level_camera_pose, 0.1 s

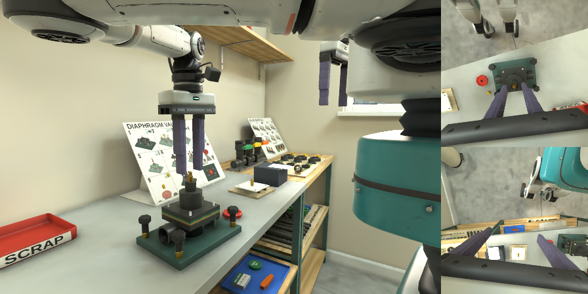R 345 -37 744, 0 100 0, -73 0 -68, 128. L -70 118 538, 0 100 0, -64 0 -76, 40. Base. Camera 1113, 0 13 99, 100 0 0
R586491436500600500427500432128 L483530384500600500436500424040 B500500500

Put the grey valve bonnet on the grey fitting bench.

L483533384500600500435500424040
